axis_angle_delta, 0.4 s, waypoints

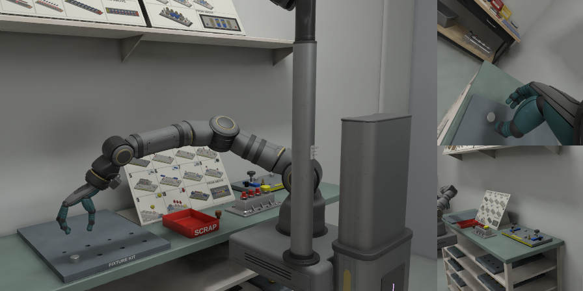R 328 552 109, 0 0 -100, 45 89 0, 38, tips 13 14 104, 18 65 106, 3 65 105. Base. Camera -621 904 463, 75 -65 -16, -65 -76 -1

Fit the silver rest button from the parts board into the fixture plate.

position: 0.0 -0.1 0.1; rotation: 0.73 0.62 0.29 0.1; gripper: 3.8; thumb: 0.0 0.0 0.0; index: 0.0 0.0 0.0; middle: 0.0 0.0 0.0
base: 0.0 1.7 0.0
